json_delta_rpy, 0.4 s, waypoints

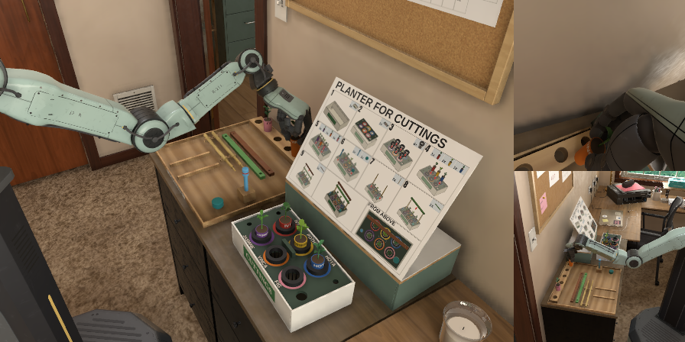R 475 -628 888, -2 -7 -100, -33 -94 7, 23, tips 20 34 149, 31 76 150, 8 76 150, -13 49 70. Base. Camera -651 -656 1604, 79 10 -60, 11 -99 -2

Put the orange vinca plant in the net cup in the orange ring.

{"arm": {"position": {"x": -81.9, "y": 33.2, "z": 36.9}, "rotation": {"roll": -1.3, "pitch": 0.6, "yaw": -5.0}, "grip": 0.07, "thumb": {"thumb_x": 0.0, "thumb_y": 10.0, "thumb_z": -3.0}, "index": {"index_x": -0.3, "index_y": -4.3, "index_z": -1.1}, "middle": {"middle_x": 0.0, "middle_y": -5.0, "middle_z": -2.0}, "ring": {"ring_x": 0.0, "ring_y": 2.7, "ring_z": -2.8}}, "base": {"forward": 0.0, "left": 0.1, "turn_left": 0.0}}
